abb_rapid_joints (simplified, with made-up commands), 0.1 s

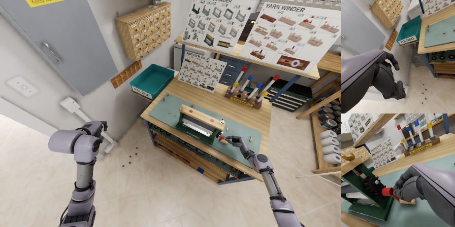R joints 1 35 77 103 -29 1, 542 -398 92, 46 79 -41, 86 -51 0, 0, tips 15 43 123, 21 52 125, 5 49 124, -11 40 66, -27 38 59. L joints 13 21 126 13 -99 17, 487 357 290, 4 3 -100, -99 -14 -4, 17, tips 16 -24 108, 23 -69 110, 5 -44 74, -11 -40 66, -27 -38 60. Torso joints 649. Base. Head 0 55. Camera 232 0 852, 57 0 -82, 0 -100 0
T_ROB_R: MoveAbsJ [1.3,35.3,76.7,102.9,-28.5,0.9], v10, fine, tool0;
T_ROB_R: g_MoveTo 0.0;
T_ROB_R: Set_thumb [15.1,42.8,123.4];
T_ROB_R: Set_index [20.9,52.3,124.8];
T_ROB_R: Set_middle [5.0,49.5,124.4];
T_ROB_R: Set_ring [-11.3,39.9,65.5];
T_ROB_R: Set_little [-27.1,37.6,58.7];
T_ROB_L: MoveAbsJ [12.9,21.0,126.0,12.7,-99.2,16.6], v10, fine, tool0;
T_ROB_L: g_MoveTo 17.4;
T_ROB_L: Set_thumb [15.6,-23.8,108.5];
T_ROB_L: Set_index [22.9,-69.1,109.6];
T_ROB_L: Set_middle [5.0,-43.5,74.1];
T_ROB_L: Set_ring [-11.3,-40.2,65.7];
T_ROB_L: Set_little [-27.1,-37.8,59.6];
Set_torso [649.1];
Set_base [0.0,0.0,0.0];
Set_head [0.1,55.1];

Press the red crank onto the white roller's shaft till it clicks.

T_ROB_R: MoveAbsJ [1.7,34.3,77.0,100.8,-28.4,2.3], v100, fine, tool0;
T_ROB_R: g_MoveTo 0.5;
T_ROB_R: Set_thumb [19.1,68.9,111.4];
T_ROB_R: Set_index [19.9,38.3,118.8];
T_ROB_R: Set_middle [5.0,37.5,117.4];
T_ROB_R: Set_ring [-11.3,39.9,63.0];
T_ROB_R: Set_little [-27.1,37.6,55.7];
T_ROB_L: g_MoveTo 17.6;
T_ROB_L: Set_thumb [15.6,-24.0,108.5];
T_ROB_L: Set_index [23.1,-69.6,109.5];
T_ROB_L: Set_middle [5.0,-43.7,73.7];
T_ROB_L: Set_ring [-11.5,-39.8,65.1];
T_ROB_L: Set_little [-27.1,-37.7,59.7];
